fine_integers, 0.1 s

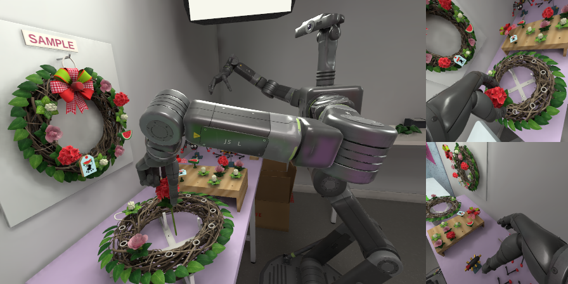R 500 -290 377, -21 43 -88, 90 43 0, 96, tips 15 -12 123, 21 106 124, 4 106 125, -13 107 122, -28 104 102. L 413 551 166, 0 -1 -100, -78 62 0, 37, tips 15 -18 124, 23 -71 126, 6 -70 125, -10 -41 64, -22 -40 58. Base. Camera 170 911 404, 31 -91 -27, -95 -30 -7
49985,-29014,37691,-14338,-22807,-3674,9600,1496,-1205,12306,2111,10565,12424,396,10633,12532,-1254,10668,12163,-2814,10436,10223,41262,55063,16602,13632,-28258,72,3728,1521,-1814,12450,2348,-7080,12569,629,-7003,12540,-953,-4064,6431,-2158,-3956,5800,0,0,0

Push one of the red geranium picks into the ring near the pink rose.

49997,-28991,37691,-14334,-22809,-3675,9600,1492,-1200,12307,2112,10562,12425,393,10631,12533,-1256,10666,12164,-2815,10434,10224,41903,57723,15842,13831,-28217,5,3506,1524,-2028,12422,2332,-6964,12554,628,-6986,12515,-956,-4065,6406,-2124,-3963,5772,-14,-13,0
